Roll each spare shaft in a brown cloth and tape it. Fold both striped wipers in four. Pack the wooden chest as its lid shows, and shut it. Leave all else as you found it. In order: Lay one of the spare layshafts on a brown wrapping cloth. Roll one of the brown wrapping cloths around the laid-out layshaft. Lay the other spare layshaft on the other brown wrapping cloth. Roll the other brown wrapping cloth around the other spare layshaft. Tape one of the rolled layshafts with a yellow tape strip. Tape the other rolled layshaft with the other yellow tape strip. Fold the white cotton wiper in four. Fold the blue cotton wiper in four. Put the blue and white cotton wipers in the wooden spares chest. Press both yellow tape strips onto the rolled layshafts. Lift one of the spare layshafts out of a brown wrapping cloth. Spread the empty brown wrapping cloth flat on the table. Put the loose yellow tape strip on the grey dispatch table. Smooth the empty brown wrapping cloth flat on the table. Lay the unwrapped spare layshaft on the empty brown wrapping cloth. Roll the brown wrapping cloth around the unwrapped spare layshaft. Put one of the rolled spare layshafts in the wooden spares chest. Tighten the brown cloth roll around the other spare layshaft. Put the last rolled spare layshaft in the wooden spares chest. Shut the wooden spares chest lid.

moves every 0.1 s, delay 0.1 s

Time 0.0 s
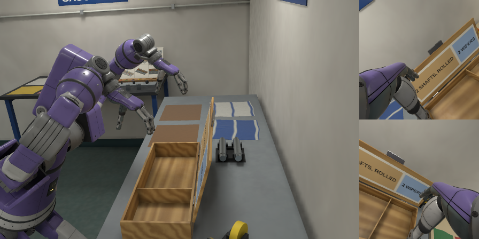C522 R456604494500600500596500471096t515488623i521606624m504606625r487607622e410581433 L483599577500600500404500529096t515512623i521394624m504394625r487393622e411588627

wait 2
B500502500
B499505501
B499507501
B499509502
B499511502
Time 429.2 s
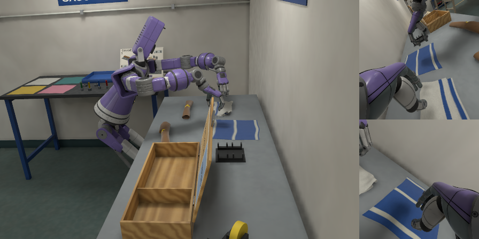C522 R540662691500600500599500489031t515524624i521569626m504570625r487570622e447617664 L557664756500600500487500599030t515476624i521430625m504431626r488430622e505623833

R489500480e484500495 L491503481500512500500
R490500482 L492502483500511500500
R491500483 L493502485500511500500
R493501487 L495502488500508500500
R496500492 L497502492500505500500
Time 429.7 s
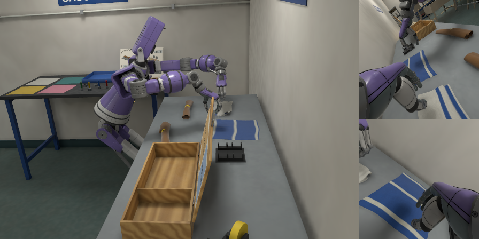C522 R535662681500600500599500489031t515524624i521569626m504570625r487570622e439618661 L553665747500600500508500600030t515476624i521430625m504431626r488430622e504625821

R498500496 L499501496
L500500499500501500500
L500500500
hold
Lt500503500i500497500m500497500r500497500
L499503499t500508500i500492500m500492500r500492500
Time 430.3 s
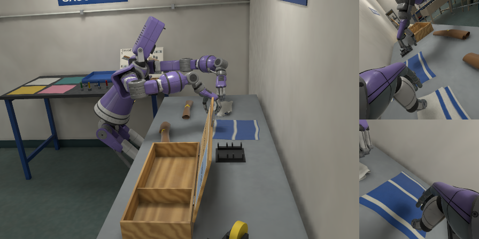C522 R534662680500600500599500489031t515524624i521569626m504570625r487570622e438619661 L552665745500600500511500599030t515476624i521430625m504430626r488430622e504625817

L498507497
L496512495e500503501
L495516494
L495520493
L495524494
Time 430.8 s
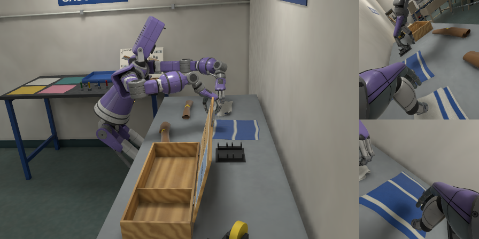C522 R534662680500600500599500489031t515524624i521569626m504570625r487570622e438619661 L551672743500600500511500599046t515484624i521423625m504423626r488422622e504628817

L496525494
L496525496
L497522497
L498521498
L499516498
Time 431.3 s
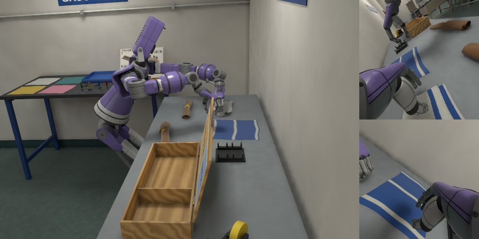C522 R534662680500600500599500489031t515524624i521569626m504570625r487570622e438619661 L549683741500600500511500599046t515484624i521423625m504423626r488422622e503633816

L500511499
L500505500
hold
hold
L500502500
L500504500
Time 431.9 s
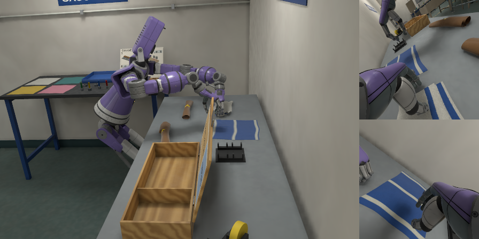C522 R534662680500600500599500489031t515524624i521569626m504570625r487570622e438619661 L549687741500600500511500599046t515484624i521423625m504423626r488422622e503636816

L500506500
L500505500
L500504500
L501504500
L501505500
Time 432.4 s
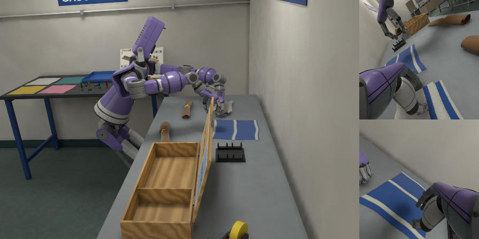C522 R534662680500600500599500489031t515524624i521569626m504570625r487570622e438619661 L549689741500600500511500599046t515484624i521423625m504423626r488422622e503637815

L500505500
hold
hold
hold
L500505502t500494500i500505500m500506500r500506500
L501505503t500489500i500511500m500511500r500511500
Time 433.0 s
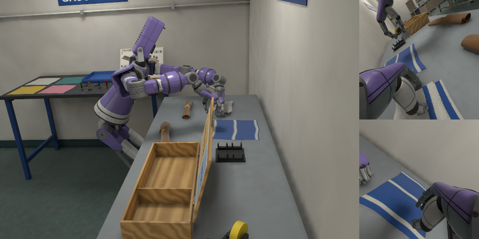C522 R534662680500600500599500489031t515524624i521569626m504570625r487570622e438619661 L549690741500600500511500599046t515484624i521423625m504423625r488422622e503638815

L501505504t500488500i500512500m500512500r500512500
L501505503t500489500i500505500m500505500r500506500
L500505503t500496500i500504500m500504500r500503500
L500505503t500497500
L500505503t501496499i500503499m500502499r500504500e501500506
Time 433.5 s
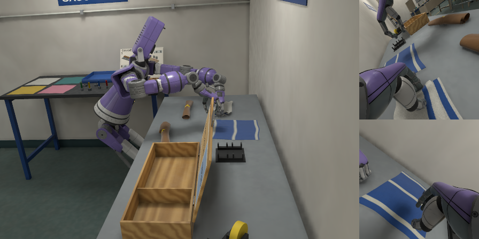C522 R534662680500600500599500489031t515524624i521569626m504570625r487570622e438619661 L549690742500600500511500599024t514473624i521434625m504435626r488434622e503638817

L501505504t502484496i500509497m500505498r500506500e501499505
L501504504t503475492i500514496m500507497
L500504503t503480494i500511497
L500502502t501492497i500506499m500504499r500503500
Lt501499500i499503500m500502501r500503500
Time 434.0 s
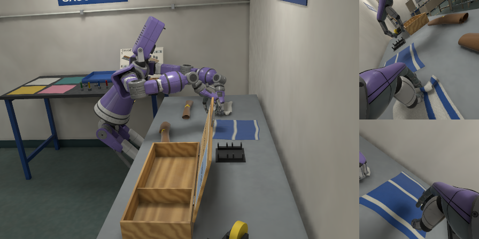C522 R534662680500600500599500489031t515524624i521569626m504570625r487570622e438619661 L549690743500600500511500599001t516458621i521442623m504441623r488440622e503637818

Lt500502501i499502500m500501501
Lt500503502i500501501r500502500
Lt500503502r500502500
Lt501495499i500504499m500503500r500502500
L500503503t502484494i499510496m500506498r500503500
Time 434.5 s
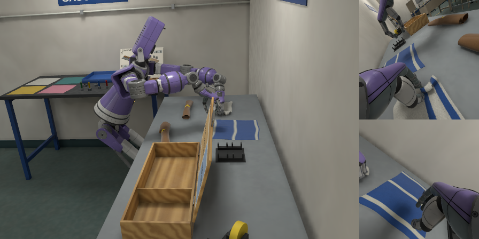C522 R534662680500600500599500489031t515524624i521569626m504570625r487570622e438619661 L549690744500600500511501599003t516461622i521443624m504442624r488444622e503637819

L501503504t503477489i499515494m500508497
L501503504m501508497
L501502504t503478489
L501502504i499516494r500501500
L501502504t503477489m500508497
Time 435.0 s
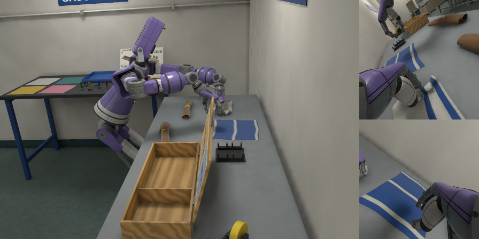C522 R534662680500600500599500489031t515524624i521569626m504570625r487570622e438619661 L549690745500600500511501599000t516459622i520443624m504445624r488447622e504637820

L501502504r500502500
Li501517493
Lt503476489m500508497
L500503502r500501500
hold
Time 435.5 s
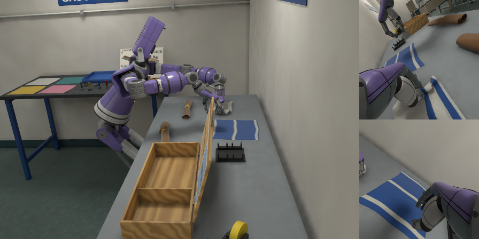C522 R534662680500600500599500489031t515524624i521569626m504570625r487570622e438619661 L550690746500600500511500599000t517459622i523444625m504446625r488449622e504637821

Lt502475488i497517493r500501500
L500502501m501509496
L500500501i497518493
L500497501r500501500
L500492502t502474488
L500488502r500501500
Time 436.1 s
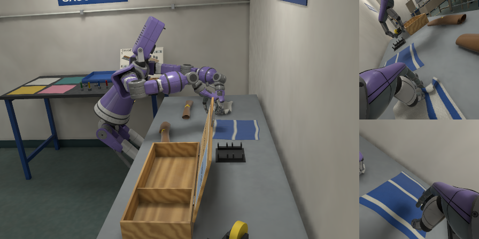C522 R534662680500600500599500489031t515524624i521569626m504570625r487570622e438619661 L550688746500600500511500599000t517459623i525445625m503447625r488450622e504637822

L500485502m501509496
L501484501i494518492r500501500
L501483501t501473487
L500486501i496519492
L500490501
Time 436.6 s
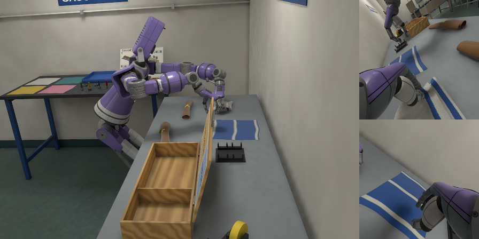C522 R534662680500600500599500489031t515524624i521569626m504570625r487570622e438619661 L550681747500600500511500599000t516458623i517443626m503448625r488451622e504633823

L500493501i502521492
Li501521491m501509496r500501500
hold
Lt500473487
hold
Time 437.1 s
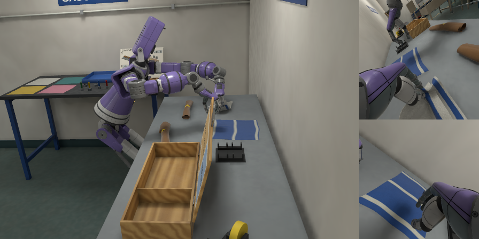C522 R534662680500600500599500489031t515524624i521569626m504570625r487570622e438619661 L550679747500600500511500599000t518458623i521443626m504450624r488452622e504632823

hold
Li499522491
Lr500501500
hold
Lt501474487
hold
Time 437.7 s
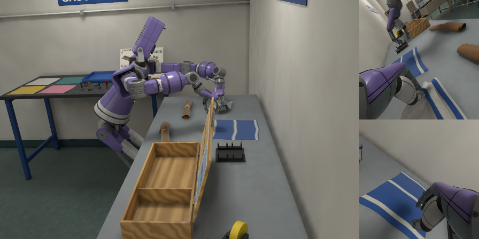C522 R534662680500600500599500489031t515524624i521569626m504570625r487570622e438619661 L550679747500600500511500599000t518457623i516443626m503450624r488453622e504632823

hold
hold
L501497502499500500500m501507497
L501495505
L502491510498500500500
L503489513498500500500t501473487m501507496
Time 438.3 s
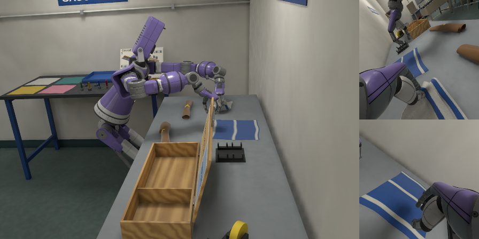C522 R534662680500600500599500489031t515524624i521569626m504570625r487570622e438619661 L550677749500600498511502599000t518457623i516443626m503451624r488453622e505632826

L505488517497500500500
L506488520497500501500e501495519
L506490522496500501500
L506491523495500501500
L507493524495500501500
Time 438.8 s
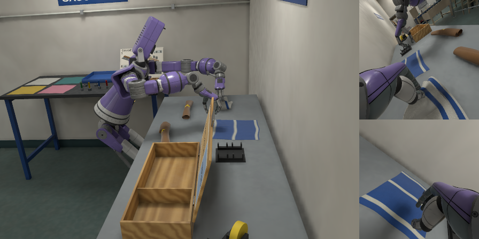C522 R534662680500600500599500489031t515524624i521569626m504570625r487570622e438619661 L552672758500600493511507599000t518457623i516443626m503451624r488453622e505630834

L507494524495500501500
L506496524494500501500
L507498525494500501500
L507501525494500501500
L507504524494500502500
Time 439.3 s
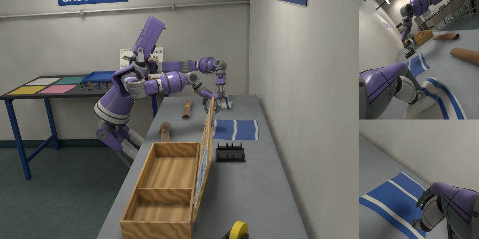C522 R534662680500600500599500489031t515524624i521569626m504570625r487570622e438619661 L555669772499598482511518598000t518457623i516443626m503451624r488453622e503634846

L507507524493500502500e496508516
L507510523493500501500
L507512522493500501500
L506513521493500501500
L506515520493500501500i503523490
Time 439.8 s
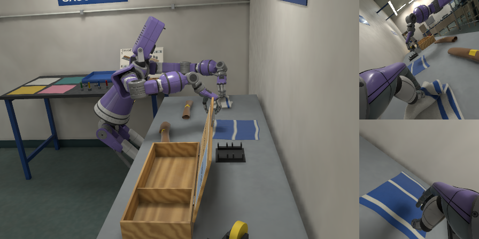C522 R534662680500600500599500489031t515524624i521569626m504570625r487570622e438619661 L558674783497595469510531595000t518457623i516443626m503451624r488453622e501640853

L505517519493500501500
L505518516494500502500
L504515512495500501500
L503512508496500501500i495523490
L502509506497500500500
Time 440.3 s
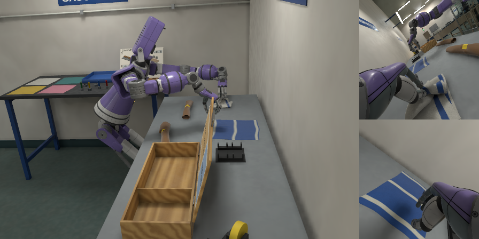C522 R534662680500600500599500489031t515524624i521569626m504570625r487570622e438619661 L560682790496592460510540591000t523456623i525443627m504456621r488453622e499645854

hold
L500502501i499524490
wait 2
L500501501
L501501503
L502502506
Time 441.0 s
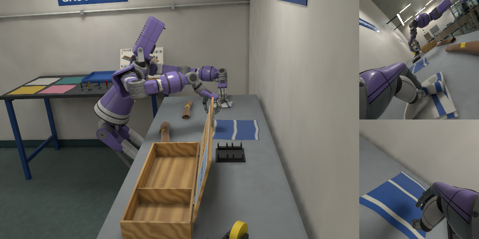C522 R534662680500600500599500489031t515524624i521569626m504570625r487570622e438619661 L560683791496591458510542590000t520456623i520442627m504456621r488453622e499647854

L502502507
L502503508
L502504508
L502503506
L501502504
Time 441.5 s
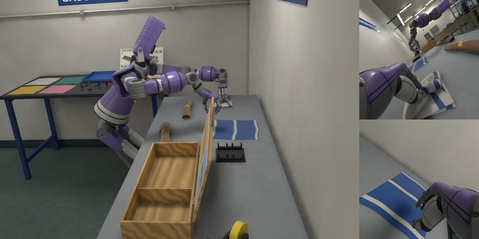C522 R534662680500600500599500489031t515524624i521569626m504570625r487570622e438619661 L561685795496591458510542590000t520456623i520442627m504456621r488453622e499647854

hold
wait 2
Lt499478489i500521492m500498501r500497500
Lt497496497i501506497m500487504r499489501
Lt495517501i501490499m500479504r499480501
Lt494525501i500485499m500476503r500479500
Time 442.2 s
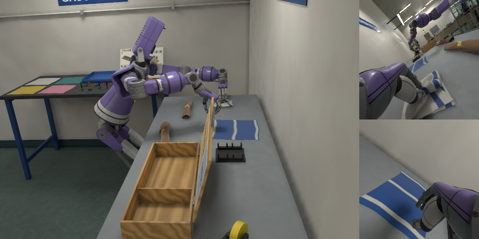C522 R534662680500600500599500489031t515524624i521569626m504570625r487570622e438619661 L561685796496591458510542590000t520456623i521442627m504454622r487450622e499647854

Lt495527502i500483499m500482501r501486499
Lt499514500i500490499m500488500r501491499
Lt500504500i500497499r500494500
Lm500497500r500496500
hold
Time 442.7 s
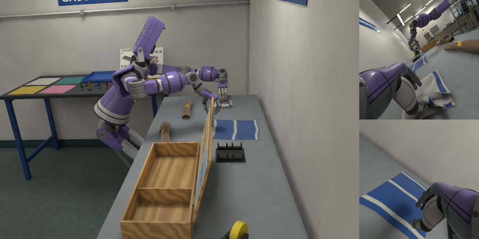C522 R534662680500600500599500489031t515524624i521569626m504570625r487570622e438619661 L561685796496591458510542590041t515482624i521425625m504426625r487426622e499647854

hold
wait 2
R500500499t500495500i500505500m500505500r500506500 L501500505
R500500498t500492500i500508500m500508500r500508500 L502500510
R499500497 L504498517
R499500497 L505495521
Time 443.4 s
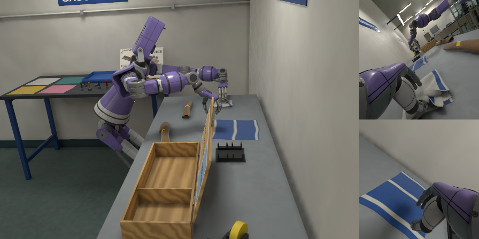C522 R534662679500600500599500489042t515519624i521575626m504575625r487576622e438619661 L562685798496591458510542590040t515481624i521426625m504426625r488425622e499647854

R499500496 L505489524501498500500
R499500495500501500500 L504483523503496500500e497487519
R499500494 L502478518504493500500
R499499494 L501478511505492500500
R499500494 L499482504505490501500
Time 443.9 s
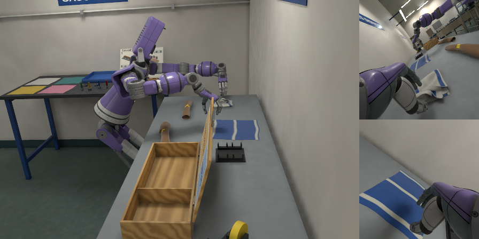C522 R534662676500600500599500488046t515516624i521577626m504578625r487578622e437619660 L563676810499593463502537593040t515481624i521426625m504426625r488425622e497641864

R499500494 L499486500504489501500
R499500495 L498488499504489501500
R500500495500501500500 L497489499504489501500
R500500495 L497490499504488500500
R499500495 L497491499504488500500
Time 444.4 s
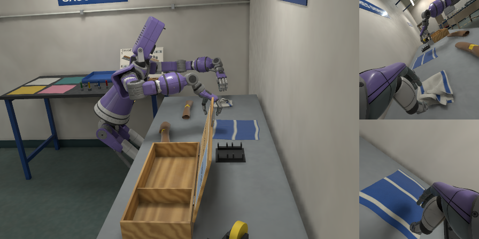C522 R533662674500600500599500487046t515516624i521577626m504578625r487578622e436620660 L562670810504596471482529594040t515481624i521426625m504426625r488425622e492638873

R499500494 L497491498504489501500
R499500494 L497492498504489501500
R499500494 L497493498504489501500
R499500495500501500500 L497494499505488501500
R499500495 L498494499505488501500
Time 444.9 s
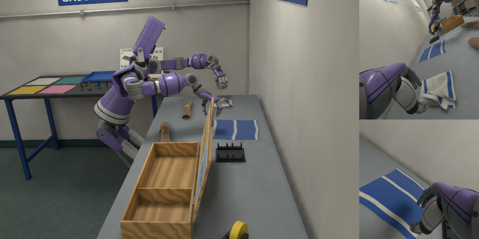C522 R533662671500600500599500487046t515516624i521577626m504578625r487578622e435620660 L561666809507598480463522590040t515481624i521426625m504426625r488425622e489633879

R499500494 L498495498504489501500e496488506
R499500494 L498496498503489501500e497488505
R499500494 L498496498502488501500
R499501495 L498497498502488502500
R500500495500501500500 L499496498501488502500
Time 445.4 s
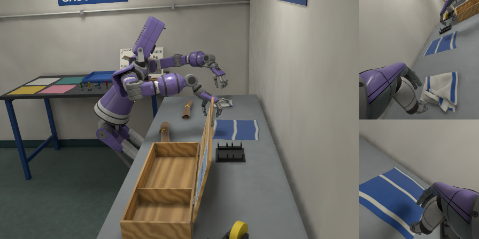C522 R533662668500600500599500486046t515516624i521577626m504578625r487578622e435620660 L560664808508599486446516582040t515481624i521426625m504426625r488425622e487629881

R500500495 L499496498501488502500
R499500494 L498497498501488501500
R499500494 L498497498502488502500
R499500494 L499497498502488502500
R500500495 L499497497501488502500
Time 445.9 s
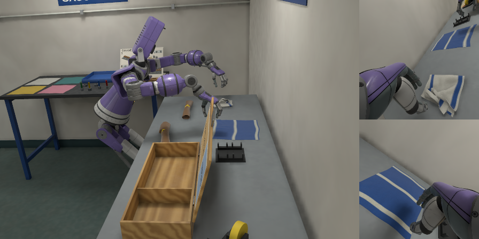C522 R532662665500600500599500486046t515516624i521577626m504578625r487578622e434620659 L560663808507599490429512569040t515481624i521426625m504426625r488425622e487626882

R499500495500501500500 L499497497501488502500
R499500495 L498497497501488502500
R499500494 L498497497502488501500e503491495
R499500494 L498498497502488501500
R499500495 L499498497502488502500
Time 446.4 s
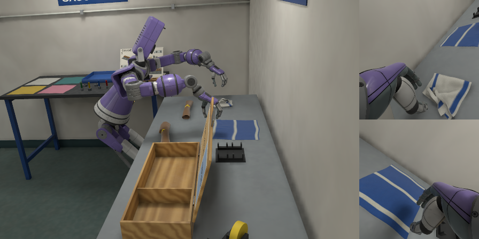C522 R532662662500600500599500485046t515516624i521577626m504578625r487578622e434620659 L559661806506600494415508552040t515481624i521426625m504426625r488425622e488623880

R499501495 L499499497501488502500
R500500495500501500500 L499498496501488502500
R499500494 L498498496501488502500
R499499495 L498499496502488502500
R499499495 L499499496502488502500
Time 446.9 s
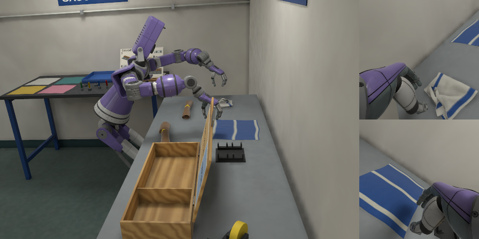C522 R532662660500600500599500484046t515516624i521577626m504578625r487578622e434620659 L558660805503600497406504533040t515481624i521426625m504426625r488425622e490620877

R499500495 L499499496502488502500
R499500495 L499499497501489501500e505493491
R499500495500501500500 L499499497501491501500
R500500496 L499499498501493501500
L500500498501495501500
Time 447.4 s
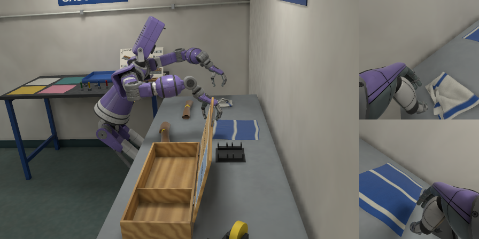C522 R531662657500600500599500483046t515516624i521577626m504578625r487578622e433621659 L558660803501600499401501514040t515481624i521426625m504426625r488425622e493617872

R500500499
hold
hold
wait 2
R500501501
R500500502 B500499500
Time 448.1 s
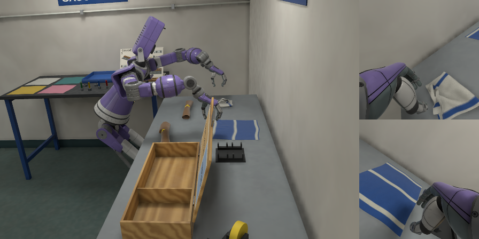C522 R532662657500600500599500483046t515516624i521577626m504578625r487578622e433621659 L558660803500600500401500511040t515481624i521426625m504426625r488425622e494617870

R500500502 B500498500
R500500502 B500497500
R501501503 B500496500
R501500505 B501496499
R501500506 B501495499
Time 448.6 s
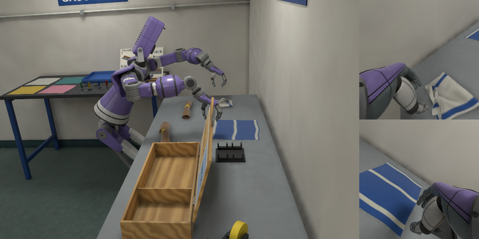C522 R531662657500600500599500483046t515516624i521577626m504578625r487578622e433621658 L557660801500600500401500511040t515481624i521426625m504426625r488425622e494617869

R501500506 B501494499
R500500507 B501494500
R500500508 B501493500
R501500509 B501492499
R501500509500499500500 B501491499
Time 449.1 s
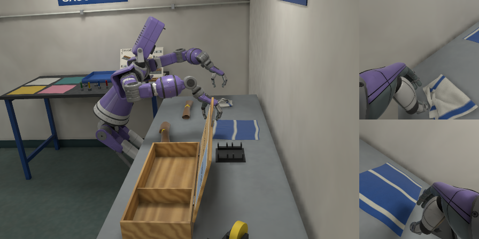C522 R532662657500600500599500483046t515516624i521577626m504578625r487578622e433621654 L558660797500600500401500511040t515481624i521426625m504426625r488425622e494617865

R501500509 B501491499
R501500511 B501490499
R501500512 B502489499
R501500512 B502489499
R501501512 B502488499
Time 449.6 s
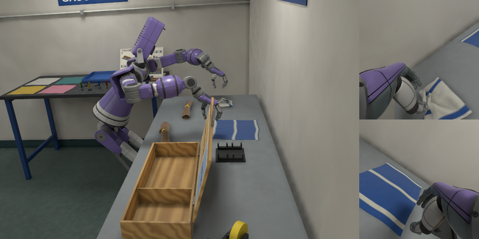C522 R531662657500600500599500483046t515516624i521577626m504578625r487578622e434621649 L558660791500600500401500512040t515481624i521426625m504426625r488425622e495617859

R501500514e502497501 B502487499
R501500514e502495501 B502487499
R502500515 B502487499
R502500515500499500500 B502486498
R501500516 B502485498
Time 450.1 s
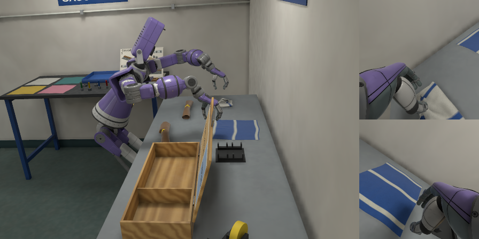C522 R532662657500600500599500483046t515516624i521577626m504578625r487578622e435619642 L558660784500600500401500512040t515481624i521426625m504426625r488425622e495617852

R501500515 B502485499
R501500516 B502484499
R502500517 B502484499
R502500518 B502484498
R502500518 B502483498
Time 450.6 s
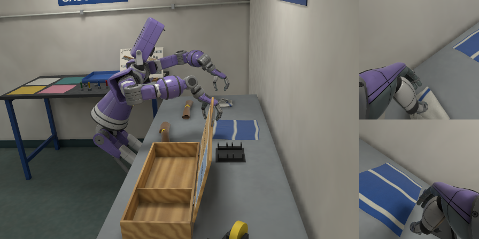C522 R532662657500600500599500483046t515516624i521577626m504578625r487578622e437619635 L558660775500600500401500513040t515481624i521426625m504426625r488425622e496617843

R501500518 B502483498
R501500519500499500500 B503483499
R502500518 B503483499
R502500519 B503482498
R502500519 B502482498
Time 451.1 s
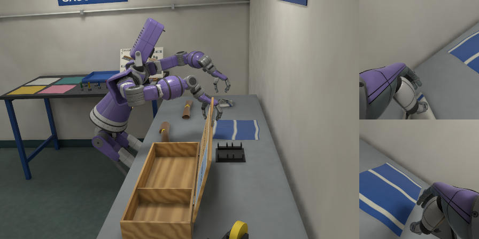C522 R532662656500600500599500483046t515516624i521577626m504578625r487578622e440618627 L559660765500600500401500513040t515481624i521426625m504426625r488425622e496617834

R501500519 B502482498
R502500521500499500500e508494503 B502481498
R502500519 B503482498
R502500519 B503482499
R502500520 B503482499
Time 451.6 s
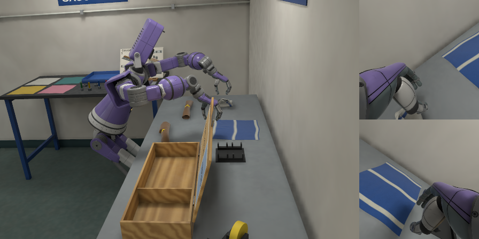C522 R531662656500600500599500483046t515516624i521577626m504578625r487578622e443616620 L559660755500600500401500514040t515481624i521426625m504426625r488425622e497617826

R502500520 B503481498
R501500520 B503481498
R501500519500499500500 B502482498
R502500519 B502482498
R502500519 B502482498
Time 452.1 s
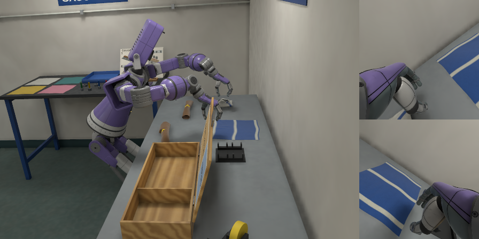C522 R531662656500600500599500483046t515516624i521577626m504578625r487578622e448614612 L559660744500600500401500515040t515481624i521426625m504426625r488425622e498617814

R502500519 B503482499
R502500518 B503483499
R502500519e511495506 B503483498
R501500518e511494507 B502483498
R501500518500499500500e511495507 B502483498
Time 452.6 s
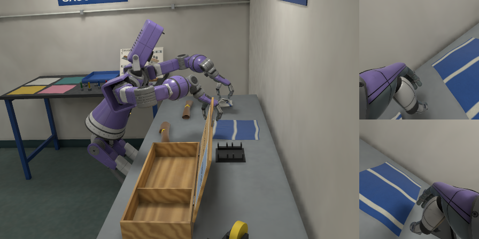C522 R532662656500600500599500483046t515516624i521577626m504578625r487578622e453613607 L559660735500600500401500515040t515481624i521426625m504426625r488425622e498617806

R501500517e510496506 B502484499
R502500517 B502485499
R502500517 B502485499
R501500516 B502485498
R501500515 B502485498
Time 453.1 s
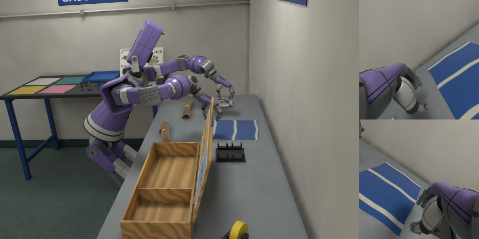C522 R531662655500600500599500483046t515516624i521577626m504578625r487578622e459611601 L559660725500600500401500516040t515481624i521426625m504426625r488425622e498617795

R501500515 B502486499
R501500514 B502487499
R501500514500499500500 B502487499
R502500513 B502487499
R501500512 B502488499
